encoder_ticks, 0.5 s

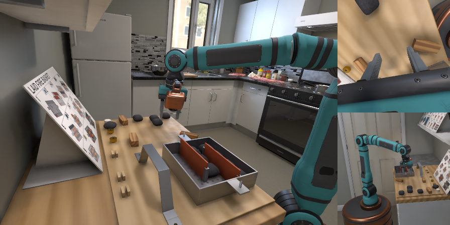R joints 28 -5 105 -1 76 -111, 552 -266 105, 6 -4 -100, -99 12 -6, 57. Camera 716 420 355, -22 -92 -32, -98 20 7
2369,1990,3239,2041,2916,785,57

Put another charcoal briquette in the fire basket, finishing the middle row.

2465,2107,3160,2048,2920,468,57
